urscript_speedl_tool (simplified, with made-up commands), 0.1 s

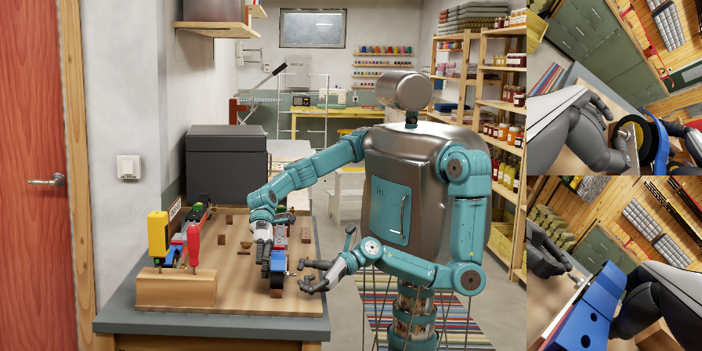R 10 545 1348, -1 94 -34, -5 -34 -94, 25, tips 16 17 125, 15 72 125, 6 44 74. L 91 550 1342, -100 1 5, 4 -42 91, 20, tips 16 -22 107, 17 -71 107, 6 -44 74. Base. Camera 1495, 0 21 98, 100 -1 0

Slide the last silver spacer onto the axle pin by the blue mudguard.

right: speedl(in_tool([0.000, 0.000, 0.000, 0.00, 0.00, 0.00]), a=5)
right: rq_move(195)
right: set_thumb([0.000, 0.000, 0.000])
right: set_index([0.000, 0.000, 0.000])
right: set_middle([0.000, 0.000, 0.000])
left: speedl(in_tool([0.047, 0.017, -0.045, 0.00, 0.00, 0.00]), a=5)
left: rq_move(205)
left: set_thumb([0.000, 0.000, 0.000])
left: set_index([0.000, 0.000, 0.000])
left: set_middle([0.000, 0.000, 0.000])
set_base([0.000, 0.000, 0.00])
